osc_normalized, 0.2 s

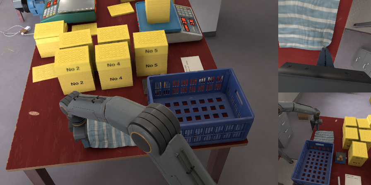R 566 455 34, 1 1 -100, -100 -5 -1, 2. Camera -119 242 1082, 67 -3 -74, -10 -99 -5

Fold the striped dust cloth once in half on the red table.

[0.164, 0.009, 0.188, 0.000, 0.000, 0.000, 0.93]
